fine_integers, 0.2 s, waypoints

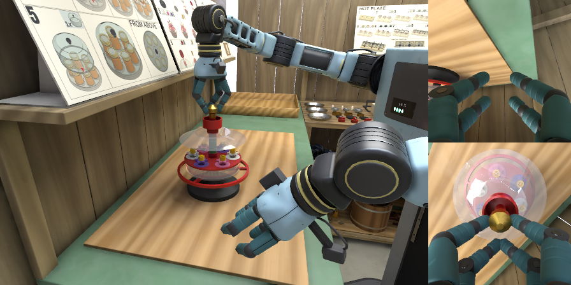R 574 -229 257, 0 0 -100, 99 13 0, 20, tips 18 -18 129, 19 19 131, -19 5 130, -19 -4 130. L 609 151 146, 43 -52 -74, 77 64 0, 24, tips 18 20 131, 19 -20 131, -19 -20 131, -19 21 131. Base. Camera 731 470 427, -22 -91 -36, -97 23 -1
57435,-22912,25707,20699,23608,-28,2049,1809,-1761,12946,1857,1908,13055,-1857,549,13033,-1857,-350,13049,60913,15102,14614,10368,22100,-4046,2449,1849,2031,13064,1857,-2038,13078,-1857,-1990,13111,-1857,2071,13103,0,0,0

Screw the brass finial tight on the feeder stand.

56591,-22830,25759,25894,17773,-47,582,1833,1219,11215,1857,-2523,9872,-1857,-3481,9281,-1857,3752,9179,60919,15130,14601,10368,22100,-4041,2437,1849,1992,13070,1857,-2017,13072,-1857,-2025,13119,-1857,2083,13098,0,-1,2
